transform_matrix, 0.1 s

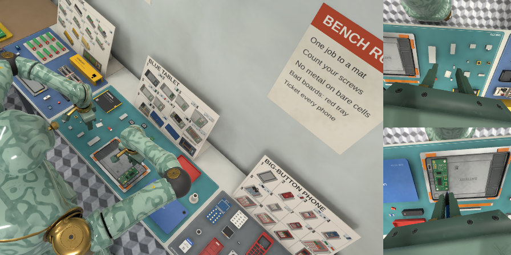R 433 -58 74, 0 0 -100, -16 99 0, 11. L 406 210 85, 0 0 -100, 18 98 0, 43. Base. Camera 57 -499 1282, 48 27 -84, 68 -72 15
right matrix: -0.987 -0.158 -0.001 0.433 -0.158 0.987 0.002 -0.058 0.001 0.002 -1.000 0.074; gripper: 0.011
left matrix: -0.984 0.181 -0.003 0.406 0.181 0.984 -0.001 0.210 0.003 -0.001 -1.000 0.085; gripper: 0.043
base: 0.000 0.000 0.000

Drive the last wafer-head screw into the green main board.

right matrix: -0.795 -0.606 0.006 0.432 -0.606 0.795 0.004 -0.058 -0.007 -0.001 -1.000 0.073; gripper: 0.000
